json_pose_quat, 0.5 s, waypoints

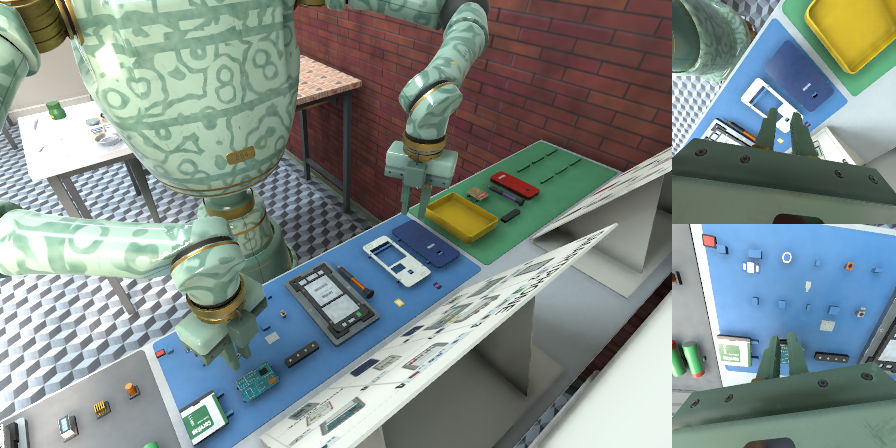R 463 -181 37, 1 0 -100, -34 94 0, 12. L 434 203 113, 1 0 -100, 87 50 1, 20. Base. Camera 793 -236 542, -62 45 -64, 59 80 -1
{"right": {"position": [0.463, -0.181, 0.037], "rotation": [0.004, -0.170, 0.985, -0.001], "gripper": 0.012}, "left": {"position": [0.434, 0.203, 0.113], "rotation": [0.003, 0.501, 0.866, 0.002], "gripper": 0.020}, "base": [0.000, 0.000, 0.000]}

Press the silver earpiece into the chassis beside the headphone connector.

{"right": {"position": [0.493, -0.044, 0.039], "rotation": [0.003, -0.044, 0.999, -0.002], "gripper": 0.011}, "left": {"position": [0.434, 0.204, 0.112]}}
